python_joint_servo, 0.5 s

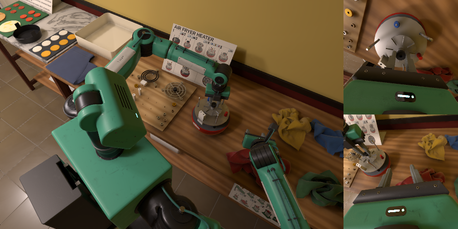R joints 69 69 -69 132 54 -51 40, 567 -216 1101, 69 42 -59, 52 -85 0, 52. L joints 98 20 -103 88 98 -80 104, 618 40 1018, 0 0 -100, 60 -80 0, 26. Torso joints 676. Base. Camera -10 -323 1887, 40 43 -81, 74 -67 1
right.servo_j([1.211, 1.199, -1.197, 2.297, 0.950, -0.887, 0.692])
right.gripper.move(0.052)
left.servo_j([1.716, 0.347, -1.795, 1.535, 1.714, -1.404, 1.808])
left.gripper.move(0.026)
torso.move(0.676)
base.move(0.000, 0.000, 0.000)

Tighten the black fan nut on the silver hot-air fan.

right.servo_j([1.209, 1.200, -1.198, 2.297, 0.948, -0.885, 0.692])
left.servo_j([1.689, 0.349, -1.759, 1.535, 1.681, -1.433, 0.698])
left.gripper.move(0.000)
